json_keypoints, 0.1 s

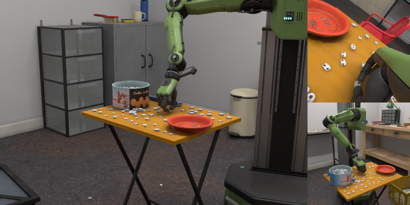R 338 -465 8, 1 7 -100, 95 -31 -1, 4, tips 17 33 107, 18 59 108, 7 45 64, -10 42 57. Base. Camera 1883 -43 444, -93 -29 -24, -30 95 1
{"arm": {"points": [337.0, -473.6, 127.5, 326.5, -461.5, 8.0, 349.3, -468.9, 7.6], "thumb": [17.5, 32.7, 106.8], "index": [18.5, 58.7, 108.2], "middle": [6.7, 44.6, 64.3], "ring": [-9.9, 42.2, 57.2]}, "base": [0.0, 0.0, 0.000]}

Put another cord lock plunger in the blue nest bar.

{"arm": {"points": [335.6, -473.0, 155.3, 327.2, -461.7, 35.7, 346.2, -467.8, 35.5], "thumb": [17.5, 34.7, 104.8], "index": [18.5, 55.7, 107.2], "middle": [6.7, 44.1, 65.6], "ring": [-9.9, 42.5, 57.9]}}
